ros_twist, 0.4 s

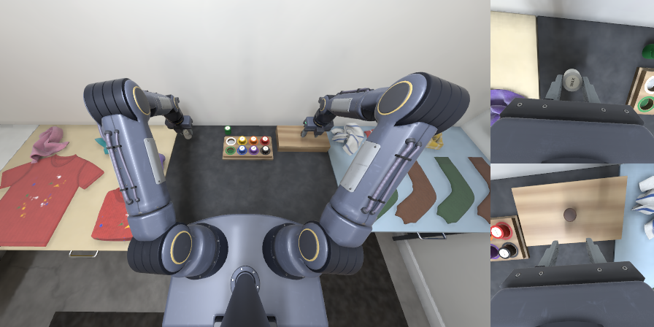R 560 -315 928, 21 0 -98, -1 -100 0, 53. L 607 308 890, 21 0 -98, -1 -100 0, 37. Base. Head 0 60. Camera 41 0 1551, 50 0 -87, 0 -100 0

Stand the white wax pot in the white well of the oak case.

right_twist: {linear: {x: 0.000, y: 0.000, z: 0.000}, angular: {x: 0.00, y: 0.00, z: 0.00}}
right_gripper: {position: 0.053}
left_twist: {linear: {x: -0.009, y: -0.126, z: 0.012}, angular: {x: 0.00, y: 0.00, z: 0.00}}
left_gripper: {position: 0.033}
cmd_vel: {linear: {x: 0.000, y: 0.000}, angular: {z: 0.000}}
head: {pan: 0.00, tilt: 0.00}
